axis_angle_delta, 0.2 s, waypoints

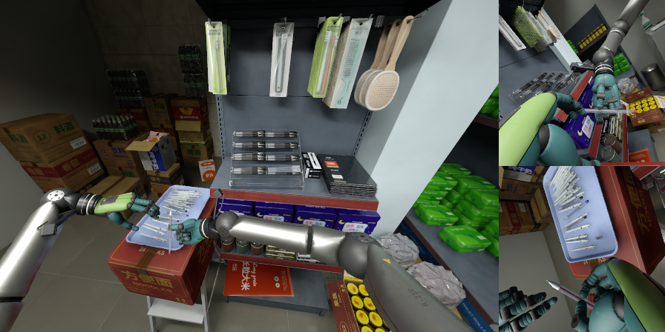R 488 301 994, -23 97 7, 51 18 -84, 0, tips 18 36 106, 19 55 108, 7 45 63, -10 43 56, -22 41 51. L 494 375 1017, 11 -50 -86, -29 81 -51, 70, tips 15 -5 125, 24 -89 125, 6 -91 125, -10 -40 66, -22 -39 59. Camera 139 6 1473, 84 6 -53, 7 -100 0

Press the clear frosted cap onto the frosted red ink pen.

right position: -0.3 -0.9 -1.1; rotation: 0.20 -0.98 0.00 11.6; gripper: 0.1; thumb: 0.1 0.5 -0.2; index: 0.1 -0.4 -0.2; middle: 0.0 0.0 0.0; ring: 0.0 0.0 0.0; little: 0.0 0.0 0.0
left position: 2.1 0.8 -1.7; rotation: 0.90 0.28 0.33 9.2; gripper: 5.8; thumb: 0.0 -0.6 0.0; index: 0.0 0.7 0.0; middle: 0.0 0.6 0.0; ring: 0.0 0.0 0.0; little: 0.0 0.0 0.0
